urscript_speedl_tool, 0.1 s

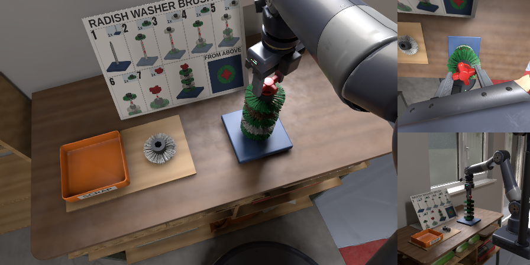R 122 482 369, 0 100 0, 82 0 57, 53. Base. Camera 718, -6 88 46, 100 6 0

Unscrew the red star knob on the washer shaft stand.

speedl(in_tool([0.000, 0.000, 0.000, 0.00, 0.00, -1.96]), a=5)
rq_move(163)
set_base([0.000, 0.000, 0.00])
